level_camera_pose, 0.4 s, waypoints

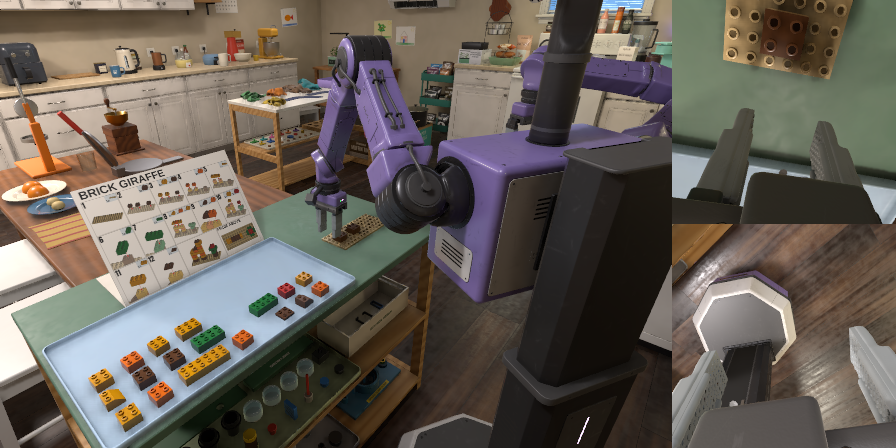R 501 328 1049, 0 100 0, 94 0 33, 94. L -27 548 1016, 0 100 1, 76 0 -65, 44. Base. Camera 618, -1 46 89, 100 2 0
R625582512500600500594500533094 L493637504500600501576500435044 B500500500

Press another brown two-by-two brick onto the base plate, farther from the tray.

L470637471500600500575500434044
